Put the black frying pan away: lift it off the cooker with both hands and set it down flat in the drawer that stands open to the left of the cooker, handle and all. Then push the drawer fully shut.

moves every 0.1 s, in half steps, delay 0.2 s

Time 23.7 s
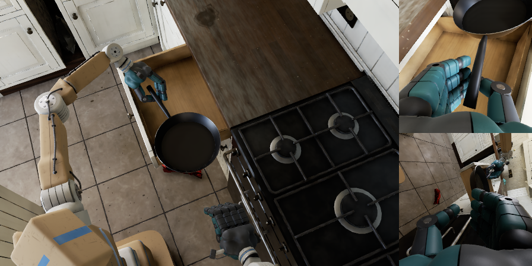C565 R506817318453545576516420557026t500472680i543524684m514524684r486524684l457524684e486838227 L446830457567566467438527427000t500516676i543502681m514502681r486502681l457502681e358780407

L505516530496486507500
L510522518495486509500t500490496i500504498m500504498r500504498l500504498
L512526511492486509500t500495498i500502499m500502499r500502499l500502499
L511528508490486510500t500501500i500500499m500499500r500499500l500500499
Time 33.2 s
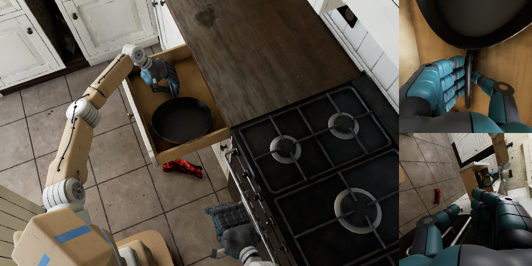C565 R507817319453545576516420557026t500472680i543524684m514524684r486524684l457524684e486837227 L456850479550587498417547468014t500527680i543487683m514487683r486487683l457487683e379793408

L499494501504498501500
L496494507503498503500
L496494510504498504500
L495496511507498504500
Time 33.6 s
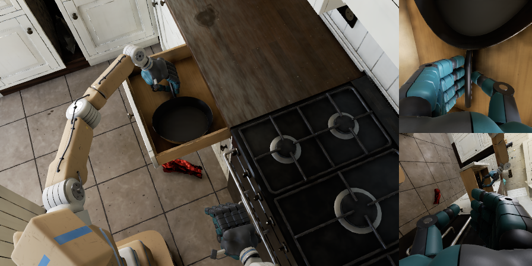C565 R507817318453544576516419557026t500472680i543524684m514524684r486524684l457524684e486837227 L456850480548588501416546471014t500527680i543487683m514487683r486487683l457487683e380794408

L495494511507498504500
L492490511507498504500
L493490507509500503500
L494490506509500503500
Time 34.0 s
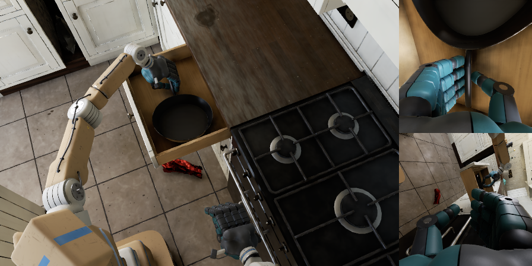C565 R507817318453545576516420557026t500472680i543524684m514524684r486524684l457524684e486837227 L456849483546589506415546473014t500527680i543487683m514487683r486487683l457487683e381793408

L493490504510498504500
L493490504510498504500
L493490504510500504500
L493492504509500503500
